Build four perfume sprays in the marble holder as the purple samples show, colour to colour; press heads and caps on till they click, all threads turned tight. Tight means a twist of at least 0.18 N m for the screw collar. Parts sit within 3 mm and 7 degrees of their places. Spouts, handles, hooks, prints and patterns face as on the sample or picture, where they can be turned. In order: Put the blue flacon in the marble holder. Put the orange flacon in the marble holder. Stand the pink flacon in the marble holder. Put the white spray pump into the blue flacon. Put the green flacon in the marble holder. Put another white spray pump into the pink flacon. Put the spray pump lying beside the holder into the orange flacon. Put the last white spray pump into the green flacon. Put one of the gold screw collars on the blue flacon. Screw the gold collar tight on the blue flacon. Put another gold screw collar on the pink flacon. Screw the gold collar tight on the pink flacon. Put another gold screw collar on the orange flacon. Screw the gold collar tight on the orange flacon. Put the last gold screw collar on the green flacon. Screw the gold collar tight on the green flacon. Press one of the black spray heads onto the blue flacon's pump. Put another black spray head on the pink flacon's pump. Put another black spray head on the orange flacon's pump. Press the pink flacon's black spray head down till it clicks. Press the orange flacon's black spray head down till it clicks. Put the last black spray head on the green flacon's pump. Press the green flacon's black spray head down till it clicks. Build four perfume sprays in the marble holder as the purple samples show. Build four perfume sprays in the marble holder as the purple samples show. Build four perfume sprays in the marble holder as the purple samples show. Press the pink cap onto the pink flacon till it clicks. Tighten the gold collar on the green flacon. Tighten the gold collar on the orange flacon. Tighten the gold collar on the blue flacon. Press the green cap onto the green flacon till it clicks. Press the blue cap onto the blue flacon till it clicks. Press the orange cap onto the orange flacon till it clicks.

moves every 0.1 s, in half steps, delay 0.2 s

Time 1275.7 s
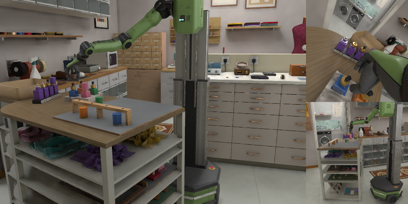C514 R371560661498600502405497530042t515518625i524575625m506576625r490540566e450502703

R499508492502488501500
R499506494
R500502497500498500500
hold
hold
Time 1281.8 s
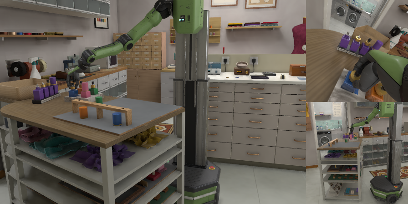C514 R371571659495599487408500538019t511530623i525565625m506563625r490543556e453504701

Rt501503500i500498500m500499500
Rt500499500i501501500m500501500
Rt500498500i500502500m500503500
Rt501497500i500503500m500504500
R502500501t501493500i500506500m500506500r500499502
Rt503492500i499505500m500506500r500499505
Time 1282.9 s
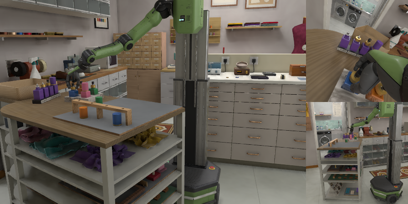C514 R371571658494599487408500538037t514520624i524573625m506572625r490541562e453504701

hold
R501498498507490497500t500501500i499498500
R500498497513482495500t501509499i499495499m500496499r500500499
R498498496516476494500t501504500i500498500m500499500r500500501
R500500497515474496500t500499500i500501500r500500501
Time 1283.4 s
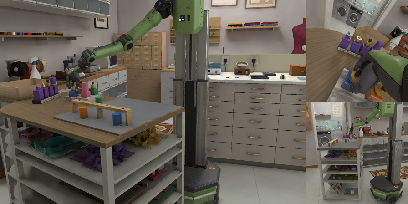C514 R371571658496599490406500535035t515522624i524571625m506572625r490540566e453504701

R501500496515474496500
R501500498515476496500t500497501
R500500497514476498500
R500500497513476499500
R501500498514476500500
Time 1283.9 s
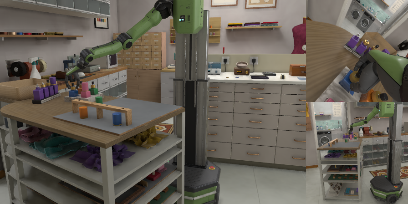C514 R371571658501600503401500514034t515522624i523571625m506571625r490540566e452502698

R501500498514476500500
R501500498510480500500
R502500497507486500500
R501500498
hold
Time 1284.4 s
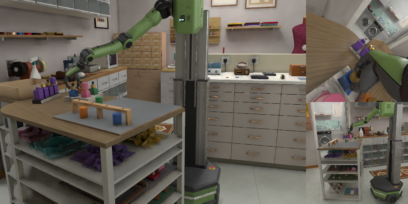C514 R371571658499599514400500494034t515522625i523571625m506571625r490540566e452502697

hold
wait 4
Rt500510499i500492500m500493500
Rt500512499i500489500m500489500
Rt500504499i500499500m500499500
Rt501513496i499496498m500498498r500500498
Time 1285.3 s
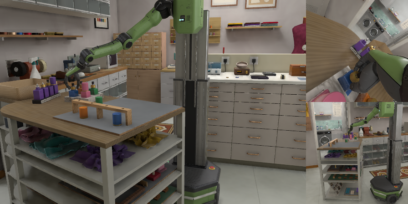C514 R371571658499599515400500492030t515524625i524569625m506569625r490540566e452502697

Rt503526491i498490496m500492495r500500497
Rt503532487i498484494m499486494r500500497
Rt503529488r500500497
Rt503530487i498482494m500485494r500500497
Rr500500497
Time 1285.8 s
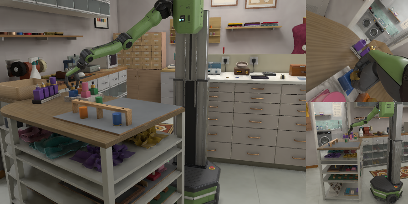C514 R371571658499599515400500492021t515531624i524567625m506566624r490540564e452502697

Rr500500497
hold
Rt504530487r500501497
R500498500496506499500
R499498502490518500500
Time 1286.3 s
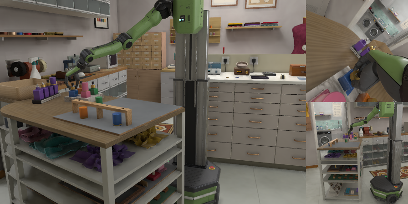C514 R371571658499599515400500492021t515531624i525567625m507566624r490540559e452502697

R499498502483528500500m499485494r500501499
R500498503480534501500
R500498503479534502500
R501498506481534503500t508530488r500501499
R501498506479534505500
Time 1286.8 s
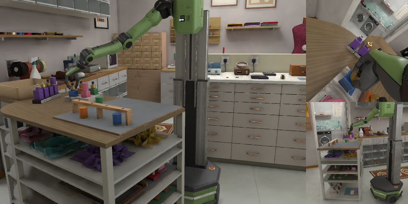C514 R371571658500600505400500509020t513531623i525566625m506566624r490542556e452502697

R501498506478534507500t511531487
R502498504481526506500
R502500504491514503500t514531487i496485495m499484493
hold
hold
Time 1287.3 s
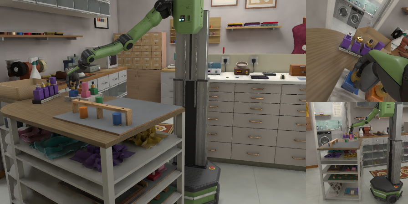C514 R371571658495599488407500536020t509531623i526564625m507567624r490543555e453504701

Rt508516495i498492497m499491497
Rt499500500i501500500m500499500
Rt500499500i500501500m500501500
Rt501498500i500503500m500503500
Rt501497500i500504500m500504500
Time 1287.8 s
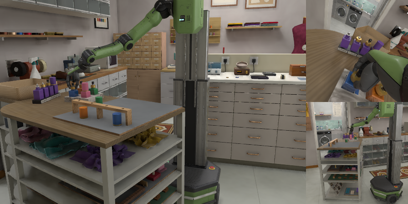C514 R371571658495599487407500537022t508530623i526565625m506567625r490543555e453504701

Rt502493500i500506500m500506500r500499503
Rt504493500i499504500m500502500r500498506
Rt505496500i498502500r500497507
Rt504499501m500499501r500499506
Rm500500501r500500504
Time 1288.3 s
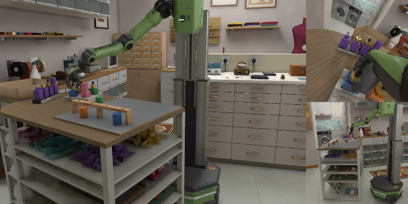C514 R371571659494599487408500538035t510522623i525572625m506573625r490542559e453504701

Rr500500503
Rt501500500
hold
R500486497t501492500i500509500m500508500
R499464494502502501500t500490500i500510500m500510500
R506440485505500503500i500508500
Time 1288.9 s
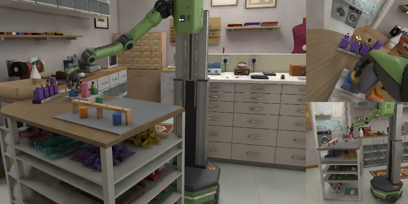C514 R371571659494599487408500538036t515521624i524572625m506572626r490540566e453504701

R517426465505492503500
R529432447505480503500
R537456433506468502500
R544480426504460501500
R548492424504458501500
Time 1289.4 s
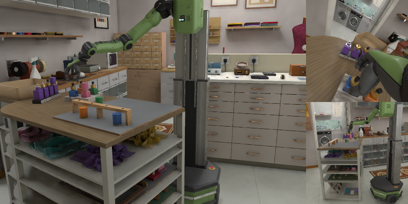C514 R374557652492599489406496533056t515511624i524582625m507582626r490540566e452504703

R555502428504460501500
R560506432504460501500
R566512434504460501500
R569516436507460500500
R573522441507460500500
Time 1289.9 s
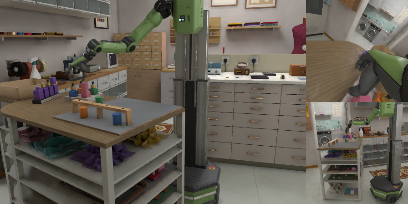C514 R386555635495600492400495498056t515511624i524582625m507582626r490540566e457509700

R575526448507460500500
R577532456507462500500
R574534464507466500500
R564536471506472499500
R555540480506476499500
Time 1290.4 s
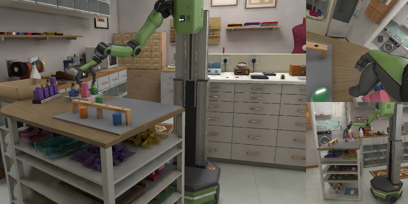C514 R405561621497600497407496463056t515511624i524582625m507582626r490540566e466515697

R543536484504480498500
R534532490503486500500
R520522492501490498500
R511512498
hold
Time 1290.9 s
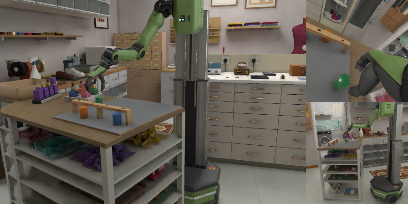C514 R417569616497600501416498445056t515511624i524582625m507582626r490540566e473520696

R500500500500500500500
hold
R502506497
R507518493498498499500
R511530491500498497500
R509534491500498497500
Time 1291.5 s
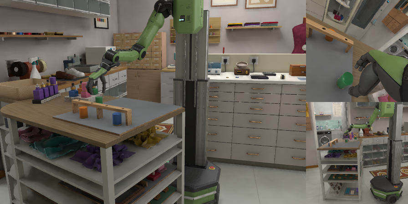C514 R419572616498600501418499443056t515511624i524582625m507582626r490540566e474520695

R506530492500498497500
R503526495
R501516498
hold
hold
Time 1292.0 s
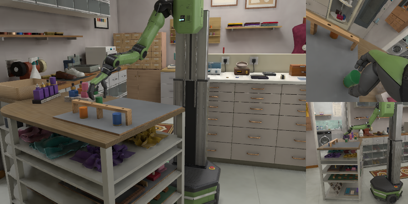C514 R421579614500600501419500442056t515511624i524582625m507582626r490540566e475520693

R502500501
hold
Rt500510500i500491500m500491500
Rt500513500i500488500m500488500
Rt500512500i500488500m500487500
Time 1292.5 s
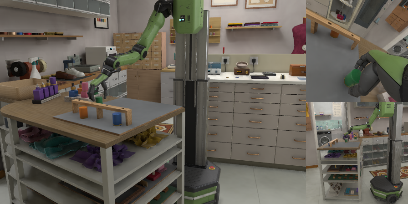C514 R421580614500600500419500442055t515512624i524582625m507582626r490540566e475520693

Rt500501500i500499500m500498499
R500500500t501509498i499496499m500497498r500500499
Rt502521495i498492498m499492497r500500497
Rt503527492i498487497m499488496
Rt502525492r500500497
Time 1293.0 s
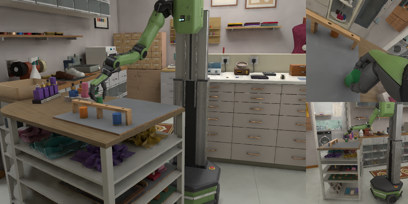C514 R421580614500600501419500442034t515522624i524572625m506571625r490540565e475520693

Rt502526492i499484497m500486496r500500497
Ri499484496
Rr500500497
hold
Rt502527491r500501497
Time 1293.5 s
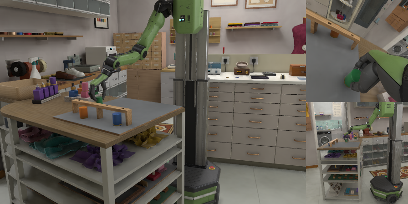C514 R421580614500600500419500442032t515524624i524571625m506570625r490540560e475520693

hold
hold
R500500500r500501499
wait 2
R498484499r500501499
R500464497499502502500
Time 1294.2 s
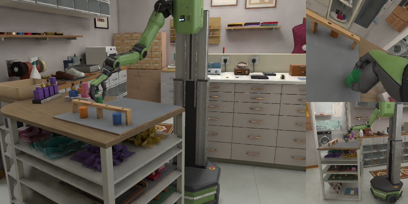C514 R421580614500600500419500442032t515524624i525571625m506570625r490542557e475520693

R500440497499504502500
R501424498500504503500
R501408498503506502500
R501404498503506502500
R501406498500506503500
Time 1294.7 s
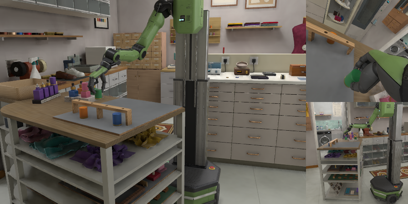C514 R420567614498600500417499444032t515524624i525571625m506570625r490543556e474520694

R502414501500504503500
R502424501502504501500
R502436501502502501500
R502462501502502501500
R500486500
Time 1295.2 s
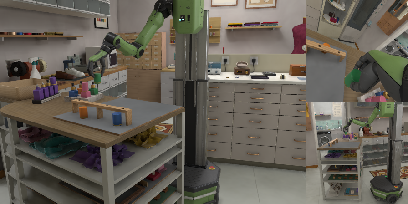C514 R421545614496600502415498448032t515524624i525571625m506570625r490543556e470517693

hold
hold
B500500499
B500500490
B500500472
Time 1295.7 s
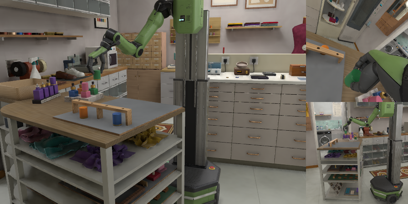C514 R421542614496600502415498448032t515524624i525571625m506570625r490543556e469516692

R500500503 B500500452
R498500506 B500500439
B500500436
B500500440
B500500452
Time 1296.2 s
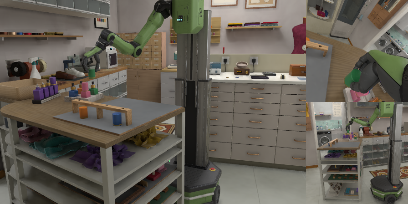C514 R407542635496600503408498460032t515524624i525571625m506570625r490543556e466516703

B500500469
hold
R501498496
hold
hold
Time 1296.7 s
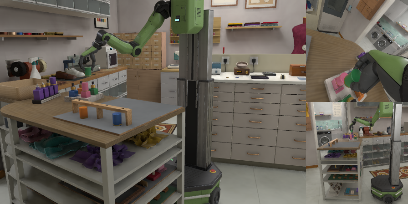C514 R398542654497600503404498472032t515524624i525571625m506570625r490543556e465516717

hold
hold
R501504513500506500500
R502508526498512499500
R502512543498520499500
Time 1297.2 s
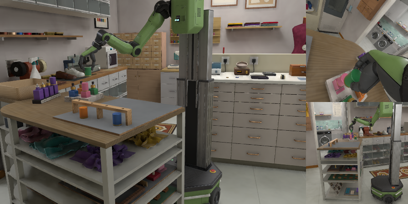C514 R398542653497600503404498472032t515524624i525571625m506570625r490543556e465516716

R504514554498524499500
R503516558498526499500
R505520555498524499500
R504522547498520499500t501527492i497485496
R505524538498516499500
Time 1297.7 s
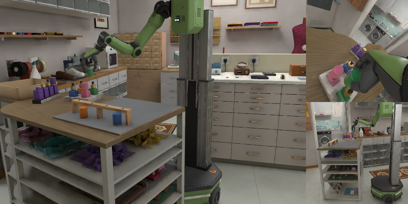C514 R399545665499600501401499490032t515524624i525571625m506570625r490543556e465517725

R502522528500512497500
R503520519501508498500
R502512511500504500500
hold
hold
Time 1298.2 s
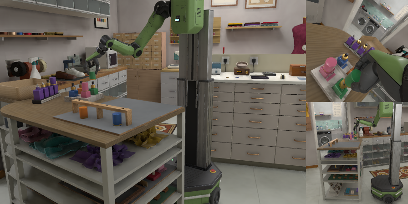C514 R400551673500600501400500501032t514523624i523571625m506570625r490543556e466518732

hold
R499506494498502499500
R500512490497502498500
R500518493498500499500
R501520496500496500500
R502522501500496500500
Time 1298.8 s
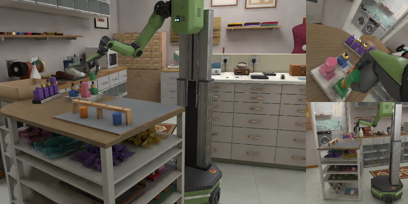C514 R399552672500600499400500503032t514523624i523571625m506570625r490543556e466519732

R502522501500496500500
R500518500500496500500
R500516500
R500514500500498500500
R500512500500498500500
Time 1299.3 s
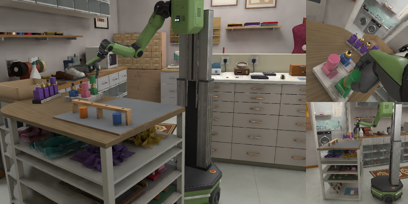C514 R400558672501600499400501499032t514523624i523571625m506570625r490543556e468520732

R501510498
R503510500500498500500
Rt503527491m500488496
R500502500
hold
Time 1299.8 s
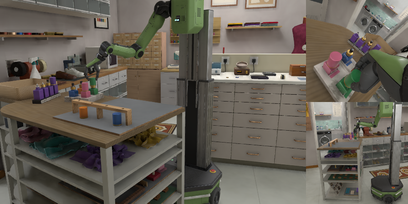C514 R400561672501600499400501497032t514523624i523571625m506570625r490543556e468520733

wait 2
R500504500500498500500
R500510500
R500514500500498500500
R501512498500498500500
R501508498
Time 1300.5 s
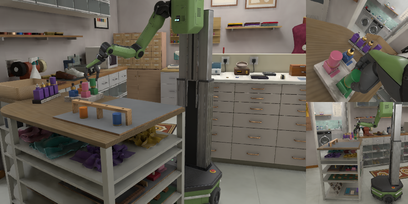C514 R399562672501600499400501496032t514524624i523571625m506570625r490543556e469520733

R502506501500498500500
hold
hold
hold
R501500498
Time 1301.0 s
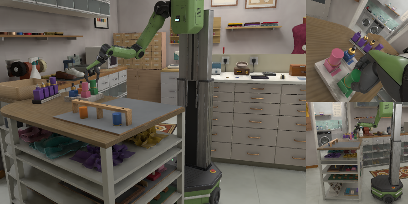C514 R400564672501600499400501495032t514524624i523571625m506570625r490543556e469521733

R501502498
R500506500
R499508502
R500508503
R500510503
R500514503
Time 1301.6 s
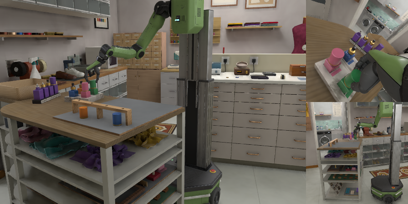C514 R399565672501600499400501495032t514524624i523571625m506570625r490543556e469521733

R499516504
R501520506
R501520506501500498500
Rt504527492i498484496
hold
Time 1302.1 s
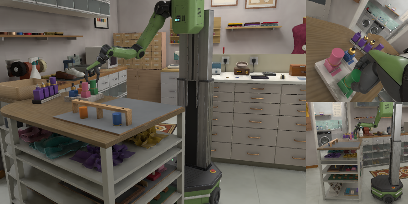C514 R400565672500600498400500494032t514524624i523571625m506570625r490543556e470521733

hold
R501522506t504532489i498482495m500486495
R500524507t504533488i498481494m500485495
R500526507
R500528507i498483495m499484494
Rt504534488
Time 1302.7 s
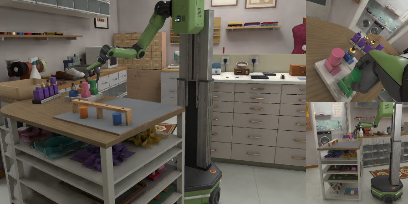C514 R399566672500600498400500494032t514523624i524570625m506569625r490543556e470521733

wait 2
R501518506
R502510504
R502502501
R500498500
R500496500
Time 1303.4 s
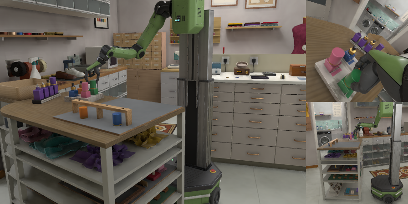C514 R399566672500600498400500494031t514523624i524570625m505569624r490543556e470521733

hold
hold
R501498498
hold
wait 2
R503498500503496500500
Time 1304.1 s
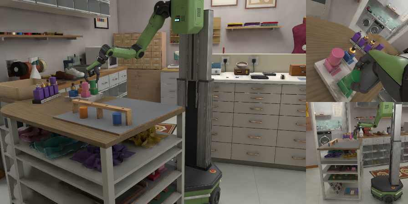C514 R399565672501600499400501494032t514523624i524570625m505569624r490543556e469521733

R501498498507490500500
R501500498507488500500
R502500497507488500500
R501500498504492501500
hold
hold
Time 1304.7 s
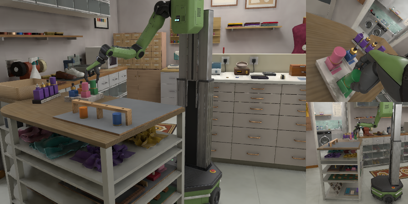C514 R399565672500600504401501487032t515523624i524570625m505569624r490543556e469521732

hold
Rt501518495i499492498m500492497
Rt501500500i500499500m500499500
Rt500499500i500501500m500501500
Rt500498500i500503500m500503500
Rt500498500i500504500m500504500
